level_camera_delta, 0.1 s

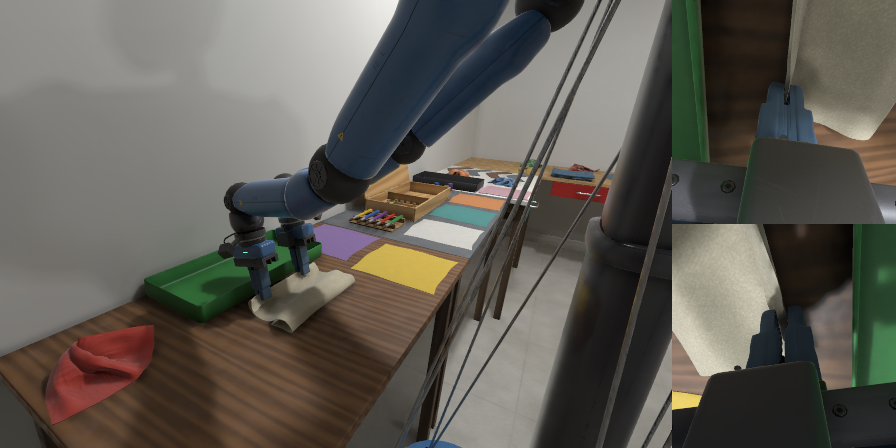R -73 422 858, 22 97 -13, -81 26 52, 8. L -150 421 722, 21 97 -14, 81 -26 -52, 2. Base. Camera 456, 1 32 95, 100 -4 0

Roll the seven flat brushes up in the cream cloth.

R500500500500500500499 L500501500500500500498 B500500500
